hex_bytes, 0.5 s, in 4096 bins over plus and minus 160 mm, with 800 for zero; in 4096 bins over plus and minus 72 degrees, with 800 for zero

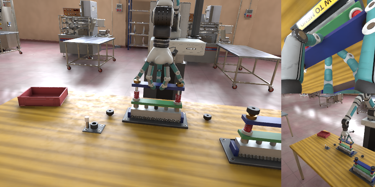R 81 247 736, 0 100 0, -13 0 -99, 41, tips 0 -29 146, 98 -32 141, 16 23 146, -16 23 146, -95 -31 143. Camera 411, 2 37 93, 100 -4 0

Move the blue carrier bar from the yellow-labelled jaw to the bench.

81782E61E800800800D5B8008008007DA80D80C800800800800800800800800800
